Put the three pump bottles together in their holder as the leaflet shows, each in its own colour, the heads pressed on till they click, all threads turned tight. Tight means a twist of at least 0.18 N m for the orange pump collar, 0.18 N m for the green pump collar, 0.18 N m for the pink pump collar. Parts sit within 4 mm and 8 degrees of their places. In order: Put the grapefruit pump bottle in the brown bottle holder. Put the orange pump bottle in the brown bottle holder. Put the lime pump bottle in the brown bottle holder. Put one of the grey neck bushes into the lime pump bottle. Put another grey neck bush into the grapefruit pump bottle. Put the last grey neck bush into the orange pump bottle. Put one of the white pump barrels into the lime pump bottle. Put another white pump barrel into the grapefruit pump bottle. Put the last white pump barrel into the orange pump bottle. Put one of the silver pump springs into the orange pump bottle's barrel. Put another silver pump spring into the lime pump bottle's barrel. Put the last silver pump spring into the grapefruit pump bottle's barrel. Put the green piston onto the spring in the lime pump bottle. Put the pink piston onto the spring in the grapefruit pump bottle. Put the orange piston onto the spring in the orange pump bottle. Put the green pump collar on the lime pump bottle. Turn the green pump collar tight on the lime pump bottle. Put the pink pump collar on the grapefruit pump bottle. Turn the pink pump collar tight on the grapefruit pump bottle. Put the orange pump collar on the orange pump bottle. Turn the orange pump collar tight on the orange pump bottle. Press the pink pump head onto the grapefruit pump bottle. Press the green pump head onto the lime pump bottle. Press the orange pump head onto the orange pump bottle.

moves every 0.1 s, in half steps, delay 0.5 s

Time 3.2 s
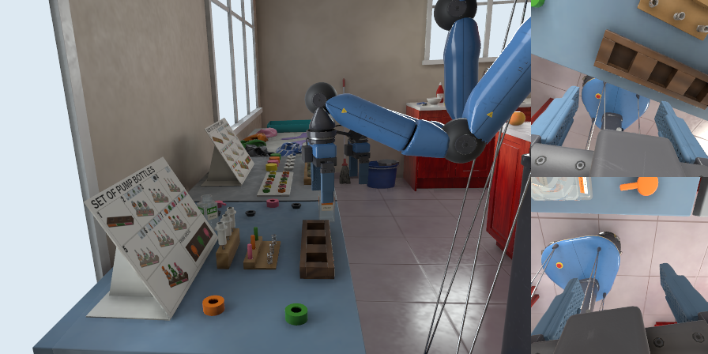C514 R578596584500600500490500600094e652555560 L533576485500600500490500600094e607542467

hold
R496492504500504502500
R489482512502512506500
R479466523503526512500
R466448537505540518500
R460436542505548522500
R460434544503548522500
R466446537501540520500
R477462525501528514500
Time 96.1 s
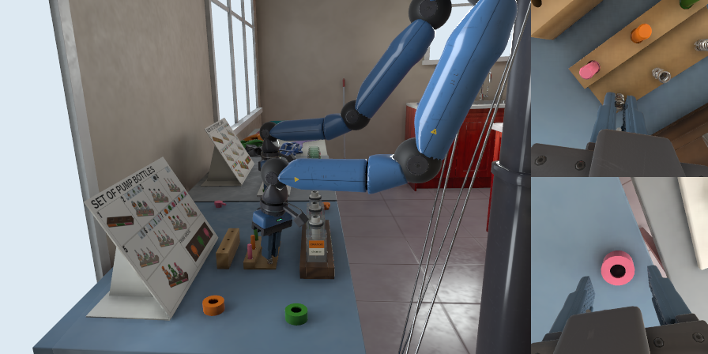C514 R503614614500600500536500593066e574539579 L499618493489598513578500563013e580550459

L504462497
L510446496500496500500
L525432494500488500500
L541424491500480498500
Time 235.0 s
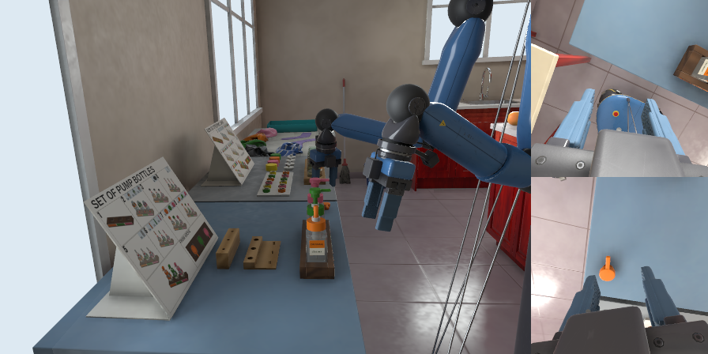C514 R549603586498598518403502477052e628553558 L553576435476597497486500599059e637555446

hold
hold
R500510498
R500522498
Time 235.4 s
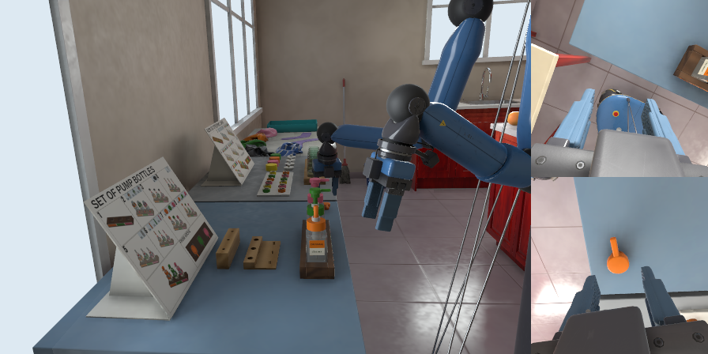C514 R552612598499598520400500495052e628553560 L552576435476597497486500599059e637555446

R500534500
R500542498500502500462
R500536498
R500524498
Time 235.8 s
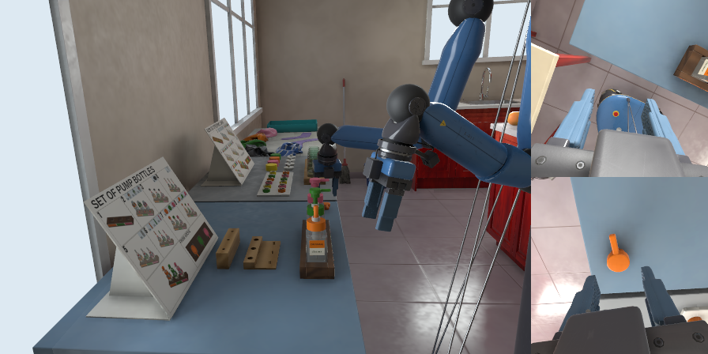C514 R552613598499598521400500496052e628553560 L553576435476597497486500599059e637555446

R500512500
hold
hold
hold
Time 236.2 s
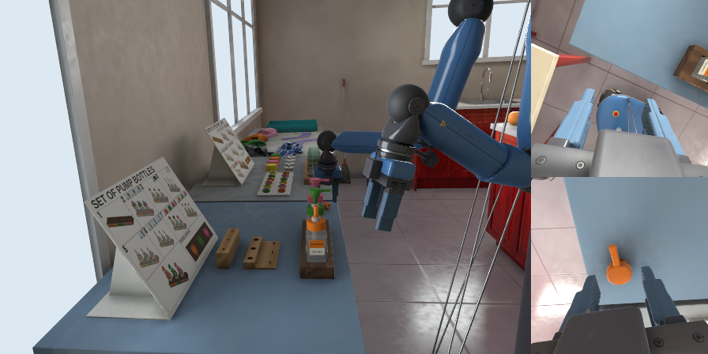C514 R552621597499598521400500497052e627553560 L552576435476597497486500599059e637555446

hold
hold
R498488490500496500500
R496472478500492500500
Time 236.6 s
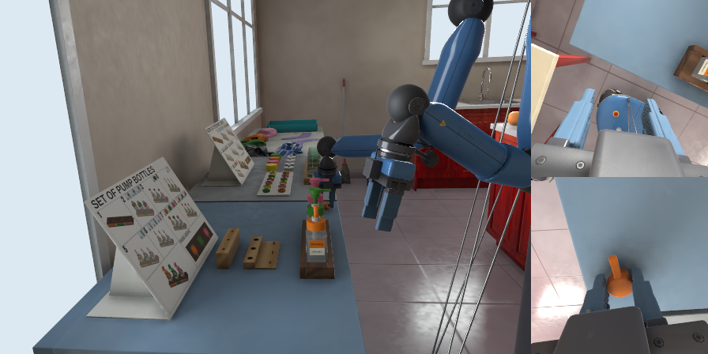C514 R552623597499598521400500497030e627553560 L552576435476597497486500599059e637555446

R493452457498484498500
R487438435496478499500
R485428421496472499500
R484422416498470498500
R483422414497470496500
R483422414495468497500
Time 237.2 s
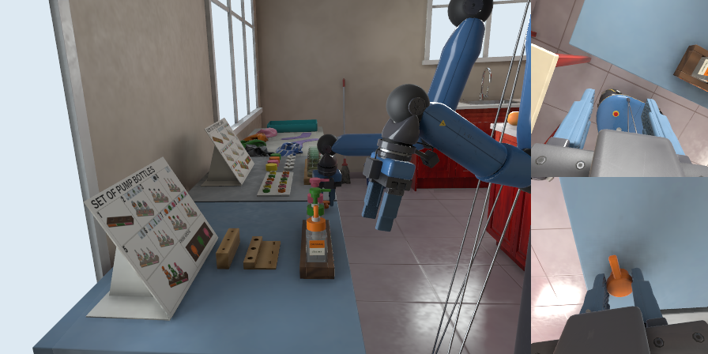C514 R551619594498598521400500492030e629553559 L552576435476597497486500599059e637555446

R481420414496468501500
R481422414496468503500
R483422412497466507500
R485424409498466512500
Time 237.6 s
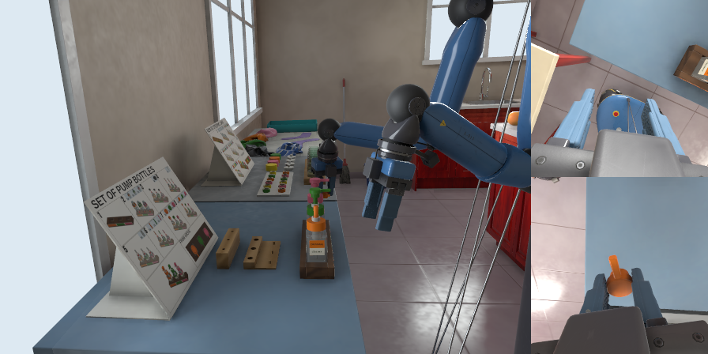C514 R547602577495598518404500471030e629553555 L552576435476597497486500599059e637555446

R484438405498464512500
R481456400500462510500
R478474392501460504500
R475488387500460498500
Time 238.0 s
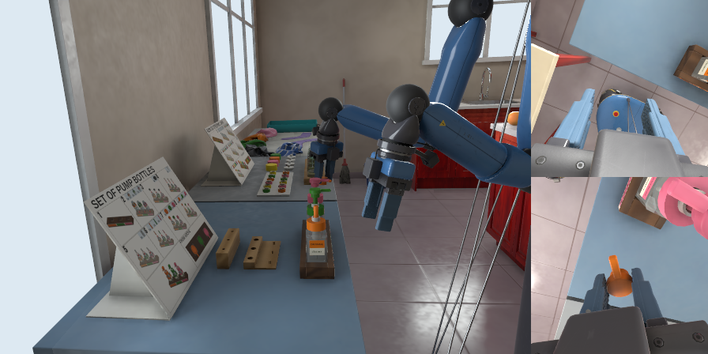C514 R544587560491598515413499451030e626553553 L552576435476597497486500599059e637555446

R474498383501460494500
R476502382505458491500
R477508384505458493500
R477514388503460495500
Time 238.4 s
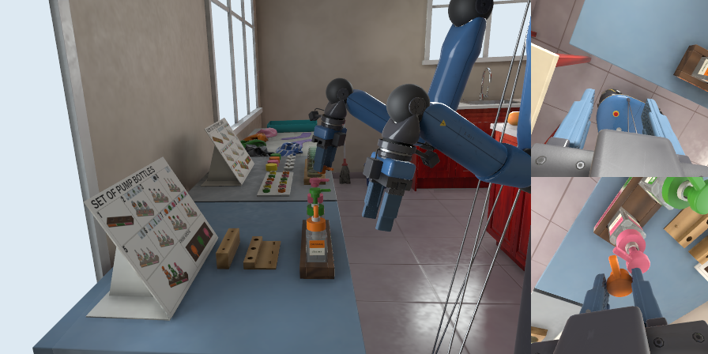C514 R540573539479597510430492429030e623552548 L553576435476597497486500599059e637555446

R481522398502462500500
R483526410500466502500
R487522437500476502500
R492516463500486502500
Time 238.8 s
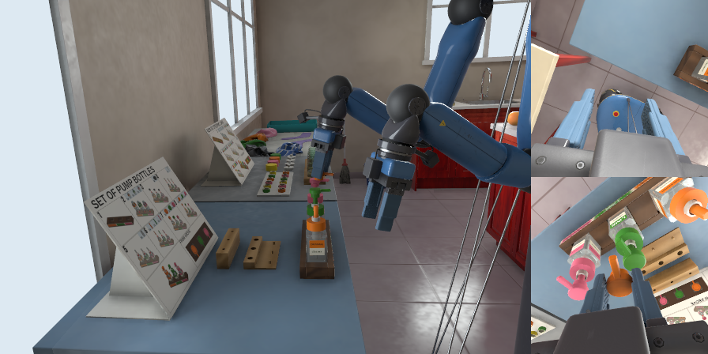C514 R534573510481598506459497409030e611546536 L552576435476597497486500599059e637555446

R495508485
hold
hold
hold
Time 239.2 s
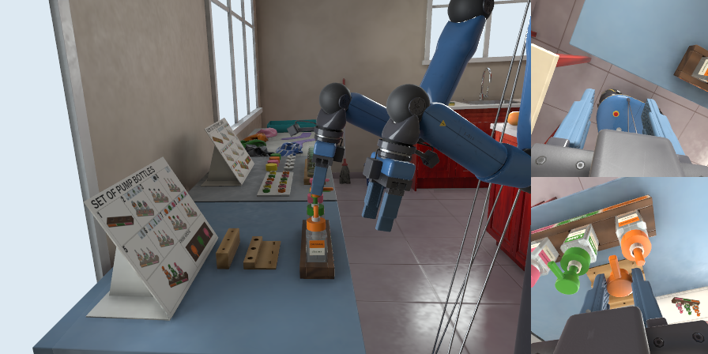C514 R530578489480598503485500401030e607541527 L552576435476597497486500599059e637555446

hold
R502502500
R504502499500500502500
R504504499
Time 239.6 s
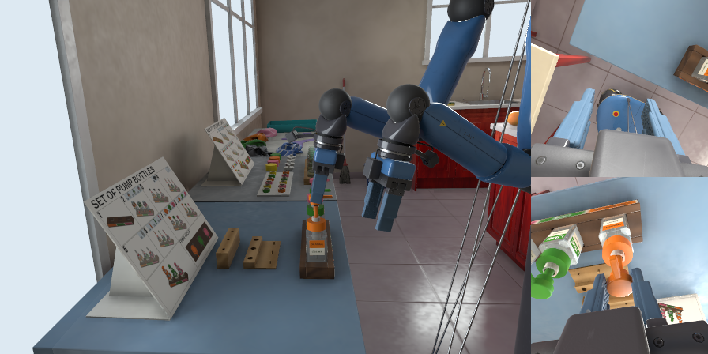C514 R529579485480598502489500401030e606541526 L552576435476597497486500599059e637555446

R502508500
R500510502
R500510502
R500512500
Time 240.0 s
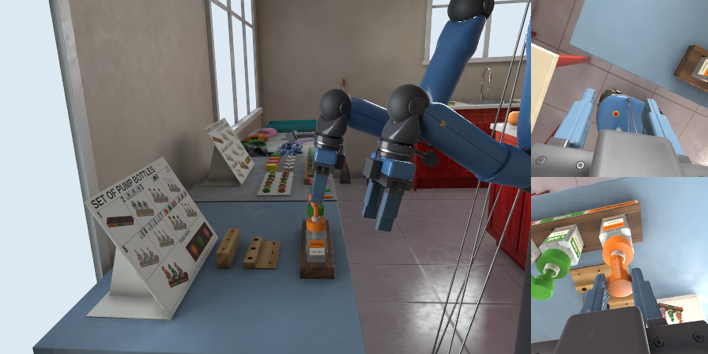C514 R530579485479598502489500401030e607541527 L552576435476597497486500599059e637555446

R500512500
R500512500
R500514502
R500516502
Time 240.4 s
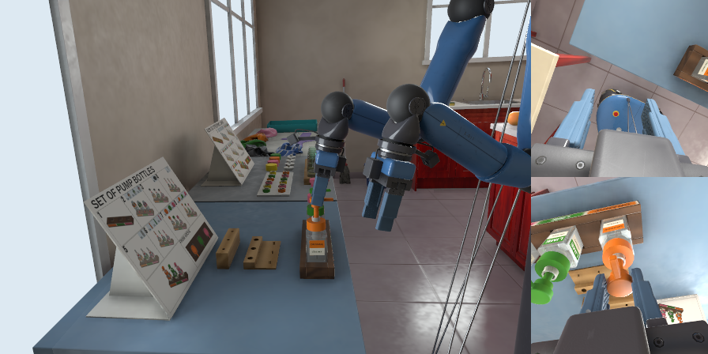C514 R530581485479598502489500401030e607541527 L552576435476597497486500599059e637555446

R500518502
R502520502
hold
hold
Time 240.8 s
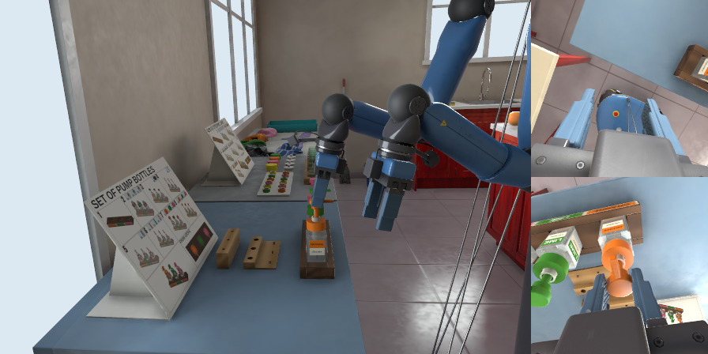C514 R530582485478598502489500401030e607541527 L553576435476597497486500599059e637555446

hold
R500506502500500498515
R500500502
hold
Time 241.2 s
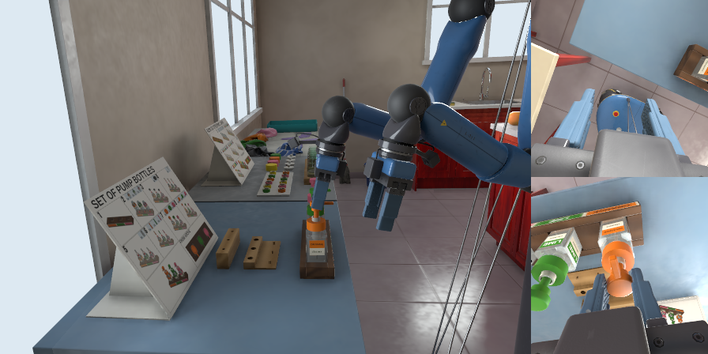C514 R530583485478598502489500401030e608542527 L553576435476597497486500599059e637555446

hold
hold
hold
hold
hold
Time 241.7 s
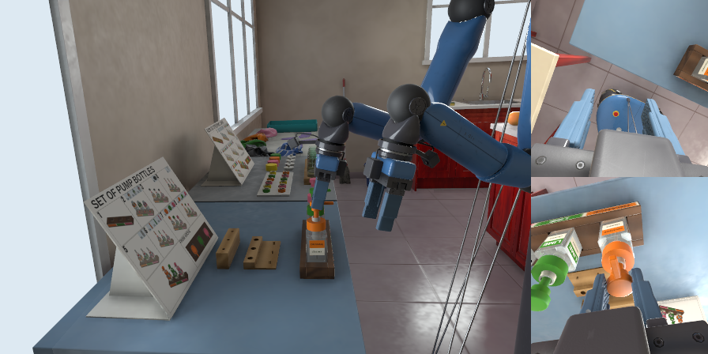C514 R530583485479598502489499401038e608542527 L552576435476597497486500599059e637555446

hold
R500488502500502500500
R501476504498506502500
R500464512495520505500
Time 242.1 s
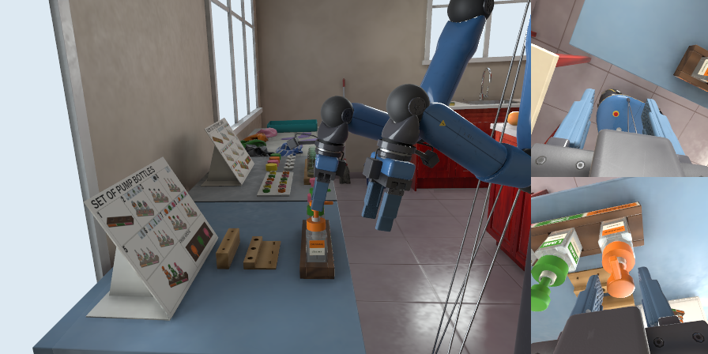C514 R530583485479598502489500401045e608542527 L552576435476597497486500599059e637555446

R500456524491536506500
R500456536485554507500
R501462544479566510500
R500466549477570510500
